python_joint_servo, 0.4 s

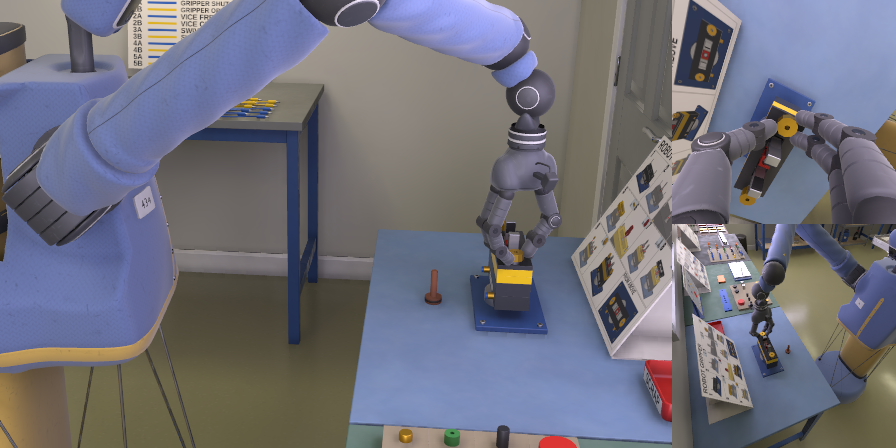R joints 131 22 -127 98 -65 35 -36, 791 -109 137, 0 0 -100, -95 -31 0, 19, tips 0 -20 174, 15 24 177, -15 19 176. Torso joints 506. Base. Camera 500 -1492 680, -1 94 -34, 100 1 1
arm.servo_j([2.289, 0.379, -2.216, 1.709, -1.142, 0.603, -0.636])
arm.gripper.move(0.019)
arm.move_thumb(0.000, -0.020, 0.174)
arm.move_index(0.015, 0.024, 0.177)
arm.move_middle(-0.015, 0.019, 0.176)
torso.move(0.506)
base.move(0.000, 0.000, 0.000)

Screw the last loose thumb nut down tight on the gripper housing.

arm.servo_j([2.284, 0.382, -2.210, 1.706, -1.149, 0.602, -1.064])
arm.gripper.move(0.000)
arm.move_thumb(0.000, 0.010, 0.159)
arm.move_index(0.015, -0.002, 0.167)
arm.move_middle(-0.015, -0.006, 0.166)
